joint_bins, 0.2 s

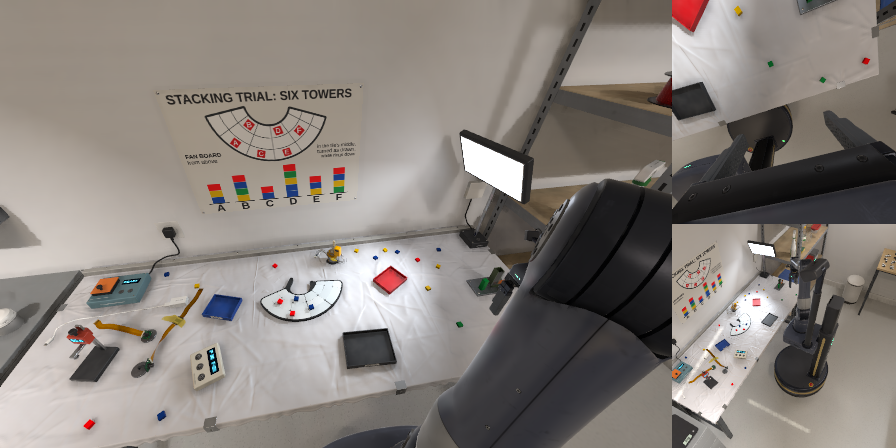R joints 51 21 90 0 69 -51, 314 -319 253, 0 0 -100, 0 -100 0, 110. Torso joints 470. Base. Head -8 38. Camera 27 139 759, 78 -11 -62, -14 -99 0

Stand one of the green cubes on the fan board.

128 128 128 128 128 128 255 128 153 108 129 128 128
